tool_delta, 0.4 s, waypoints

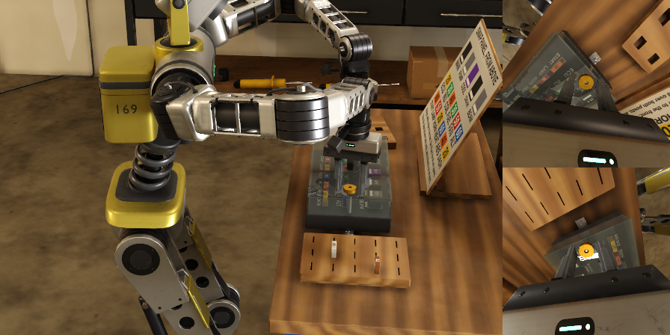R 204 814 1498, 0 100 0, -95 0 31, 37. L 236 813 1779, 0 100 0, 87 0 50, 37. Base. Camera 913, 0 46 89, 100 0 0

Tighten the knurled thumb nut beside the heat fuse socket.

R500500500500500402500 L500500500501500402500 B500500500
